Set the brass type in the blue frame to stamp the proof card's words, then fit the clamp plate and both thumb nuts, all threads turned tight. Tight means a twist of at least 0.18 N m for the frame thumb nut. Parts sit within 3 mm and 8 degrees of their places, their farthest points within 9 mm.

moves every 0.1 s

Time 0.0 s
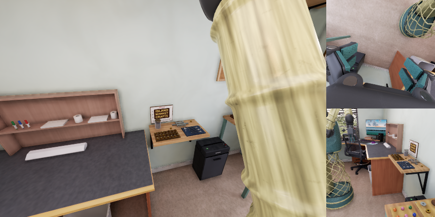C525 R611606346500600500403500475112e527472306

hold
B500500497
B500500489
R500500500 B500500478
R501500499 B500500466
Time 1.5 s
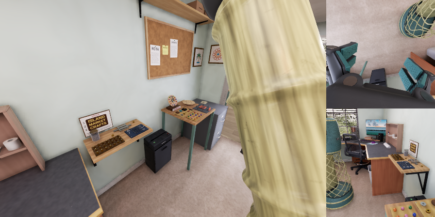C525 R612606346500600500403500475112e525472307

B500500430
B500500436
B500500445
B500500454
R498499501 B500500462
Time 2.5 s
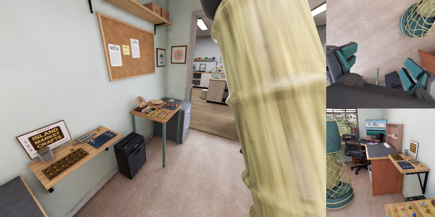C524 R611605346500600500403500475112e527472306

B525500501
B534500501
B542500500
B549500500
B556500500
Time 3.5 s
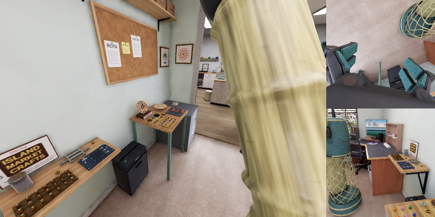C525 R611606346500600500403500475112e528472303

B567500500
B563500501
B559500501
B554500500
B546500500
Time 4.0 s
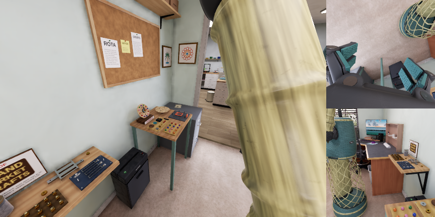C525 R611606346500600500403500475112e528472303

B538500501
B530500501
B521500500
B511500500
B503500502
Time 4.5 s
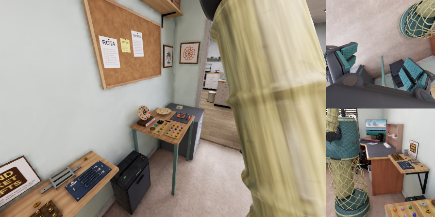C525 R611606346500600500403500475112e527472306

B500500508
B500500517
B499500527
R497500502 B499500536
R498499500 B500500544
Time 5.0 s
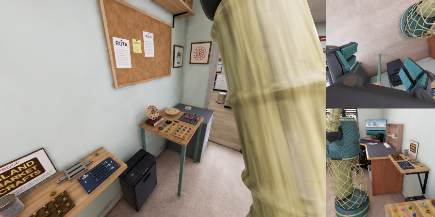C525 R611606346500600500403500475112e529472306

B500500552
R499500501 B500500559
R499500501 B500500565
B500500570
R498499500 B500500574
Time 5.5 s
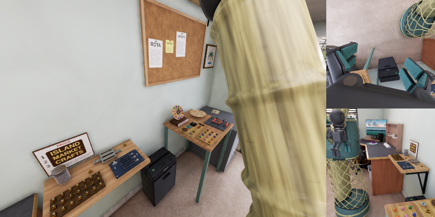C525 R611606346500600500403500475112e529472305

B500500578
B500500580
B500500581
B500500581
B500500579
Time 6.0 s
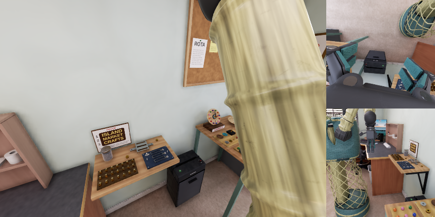C525 R610606347500600500403500475112e529472305

B500500578
B500500573
R500500499 B500500569
B500500564
B500500557
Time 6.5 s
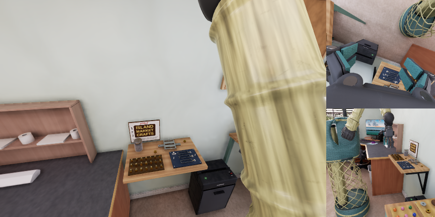C525 R611606346500600500403500475112e529473306

B500500551
R501499499 B500500543
B500500534
B500500525
R501500499 B500500516
